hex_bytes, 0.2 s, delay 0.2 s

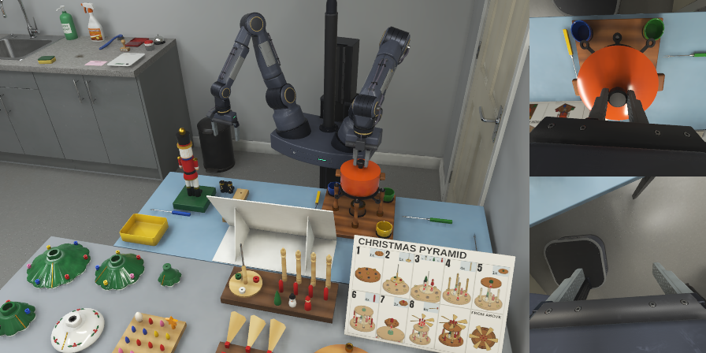R -239 1011 1780, 0 100 0, -86 0 50, 110. L 292 899 1334, 0 100 0, 93 0 -37, 28. Base. Camera 1902, -4 58 82, 100 6 0

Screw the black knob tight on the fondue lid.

8008008008008008000008008018008137F5D4BFFF800800800
